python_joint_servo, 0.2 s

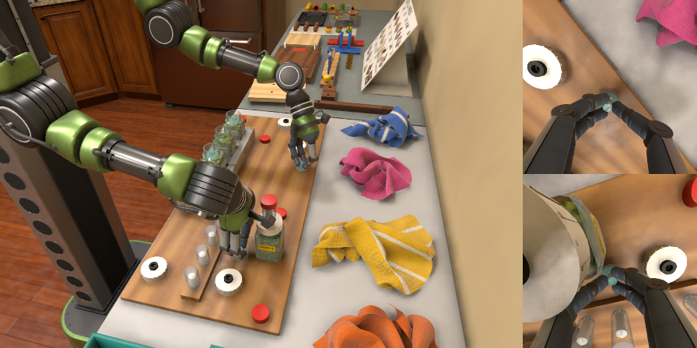R joints 6 13 68 41 -81 87, 549 -200 39, 0 0 -100, -17 -98 0, 3, tips 0 -10 145, 12 10 146, -12 10 146. L joints -5 22 56 33 -50 124, 632 131 39, 0 0 -100, 71 -71 0, 3, tips 0 10 145, 12 -9 146, -12 -9 146. Torso joints 825. Base. Camera 740 -679 650, -21 75 -63, 97 25 -3
right.servo_j([0.108, 0.231, 1.194, 0.707, -1.413, 1.524])
right.gripper.move(0.003)
right.move_thumb(0.000, -0.010, 0.145)
right.move_index(0.012, 0.010, 0.146)
right.move_middle(-0.012, 0.010, 0.146)
left.servo_j([-0.080, 0.379, 0.978, 0.574, -0.871, 2.168])
left.gripper.move(0.003)
left.move_thumb(0.000, 0.010, 0.145)
left.move_index(0.012, -0.009, 0.146)
left.move_middle(-0.012, -0.009, 0.146)
torso.move(0.825)
base.move(0.000, 0.000, 0.000)

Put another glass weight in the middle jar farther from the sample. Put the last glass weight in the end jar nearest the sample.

right.servo_j([0.106, 0.220, 1.240, 0.704, -1.438, 1.548])
right.gripper.move(0.000)
right.move_thumb(0.000, -0.002, 0.142)
right.move_index(0.012, 0.004, 0.144)
right.move_middle(-0.012, 0.004, 0.144)
left.servo_j([-0.079, 0.356, 1.043, 0.557, -0.906, 2.196])
left.gripper.move(0.000)
left.move_thumb(0.000, 0.004, 0.142)
left.move_index(0.012, -0.003, 0.144)
left.move_middle(-0.012, -0.004, 0.144)
